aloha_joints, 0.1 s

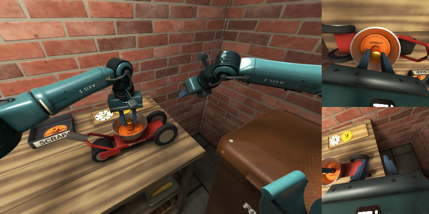R joints 119 72 -110 119 -109 61 48, 516 -298 221, 68 7 -73, 11 -99 0, 48. L joints 91 0 -82 63 -94 97 -121, 516 -50 144, 1 -1 -100, 8 100 0, 31. Torso joints 333. Base. Camera 112 -31 479, 77 -29 -57, -35 -94 0
[1.583, -0.007, -1.433, 1.095, -1.633, 1.687, -2.120, 0.28, 2.070, 1.250, -1.917, 2.084, -1.903, 1.057, 0.837, 0.43, 0.333, 0.000, 0.000, 0.000]

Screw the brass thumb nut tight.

[1.593, -0.013, -1.448, 1.085, -1.624, 1.690, -2.603, 0.00, 2.070, 1.250, -1.917, 2.084, -1.904, 1.057, 0.838, 0.43, 0.333, 0.000, 0.000, 0.000]
